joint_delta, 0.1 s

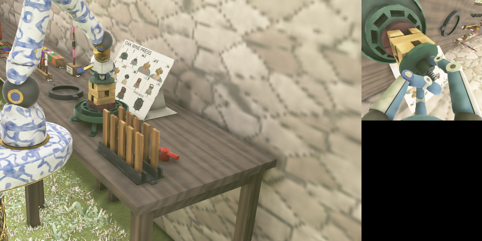R joints 38 9 52 130 59 29 -99, 452 210 215, 31 59 -75, 35 66 67, 34, tips 0 29 102, 22 9 148, -21 7 146. Torso joints 537. Base. Camera -350 -1331 764, 58 72 -39, 80 -60 8

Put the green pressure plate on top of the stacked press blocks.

R501498500500501503499513i511507500m489507499 B500500500
